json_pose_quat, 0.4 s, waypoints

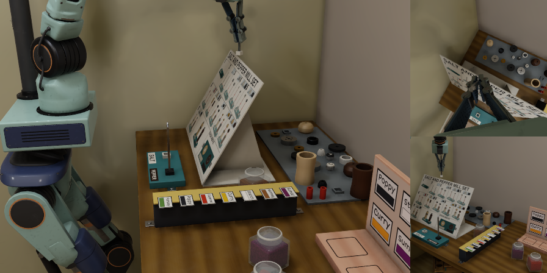R 540 136 361, 27 22 -94, 68 -74 2, 4. Base. Camera 235 -1287 599, 13 92 -36, 99 -14 -1
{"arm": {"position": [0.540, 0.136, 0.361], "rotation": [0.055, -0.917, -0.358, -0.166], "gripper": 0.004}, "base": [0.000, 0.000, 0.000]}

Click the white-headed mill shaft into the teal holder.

{"arm": {"position": [0.421, 0.092, 0.270], "rotation": [0.090, -0.827, -0.536, -0.143], "gripper": 0.000}}
